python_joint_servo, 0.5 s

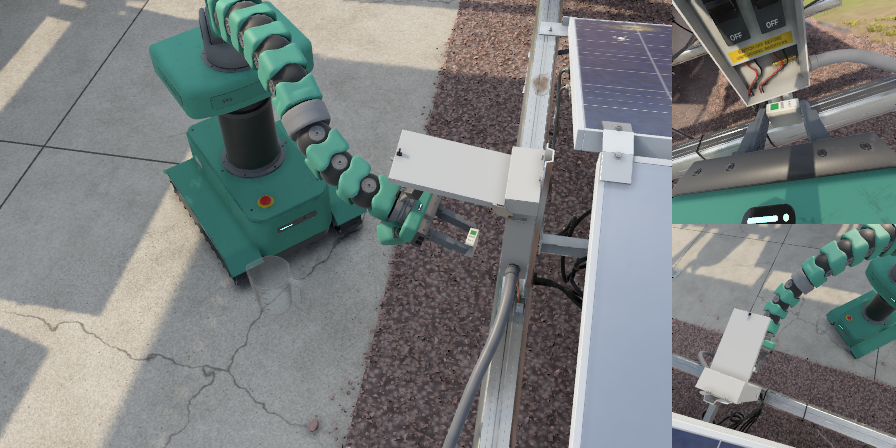R joints 19 24 -8 11 99 14 70, 922 74 690, 74 58 -33, 61 -79 -3, 44. Torso joints 26. Camera 1695 -585 1860, -60 30 -74, 51 86 -7
arm.servo_j([0.334, 0.419, -0.148, 0.200, 1.731, 0.239, 1.218])
arm.gripper.move(0.044)
torso.move(0.026)

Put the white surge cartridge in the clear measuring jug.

arm.servo_j([0.281, 0.354, -0.096, 0.352, 1.997, 0.246, 0.930])
arm.gripper.move(0.038)
